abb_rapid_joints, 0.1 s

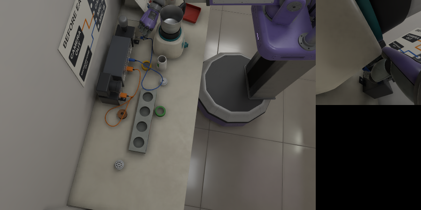R joints 13 75 87 66 -67 -115, 679 39 58, 41 27 -87, 23 89 39, 0, tips 13 36 123, 16 59 122, 7 33 73, -8 30 66, -17 31 58. Torso joints 700. Base. Camera 639 785 1169, -2 -32 -95, -100 1 2
MoveAbsJ [12.7,75.1,86.7,66.1,-66.7,-115.0], vmax, fine, tool0;
g_MoveTo 0.0;
Set_thumb [13.4,36.2,122.6];
Set_index [16.2,59.4,121.7];
Set_middle [6.7,32.7,72.8];
Set_ring [-8.2,29.6,65.8];
Set_little [-17.4,31.1,58.5];
Set_torso [700.4];
Set_base [0.0,0.0,0.0];

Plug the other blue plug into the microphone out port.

MoveAbsJ [12.7,75.3,89.9,65.8,-66.9,-114.6], vmax, fine, tool0;
Set_thumb [15.1,44.0,120.0];
Set_index [17.1,53.1,120.6];
Set_middle [6.8,32.7,72.5];
Set_ring [-8.7,29.9,64.4];
Set_little [-16.4,31.1,59.4];
